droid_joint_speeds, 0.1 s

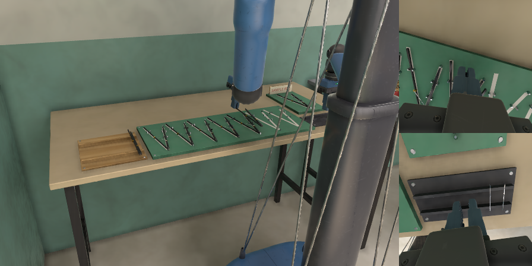R joints 22 -12 124 0 -111 -26, 328 -316 44, 0 0 -100, 7 -100 0, 13. L joints -28 17 89 -9 -109 28, 488 39 44, 2 16 -99, 6 -99 -16, 3. Torso joints 697. Base. Camera -701 674 547, 84 -33 -43, -37 -93 0

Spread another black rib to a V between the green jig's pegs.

[0.38, 0.09, -0.12, 0.02, 0.03, -0.23, 0.86, -0.36, 0.30, -0.48, 0.01, 0.12, 0.31, 1.00, 0.000, 0.000, 0.000, 0.00]
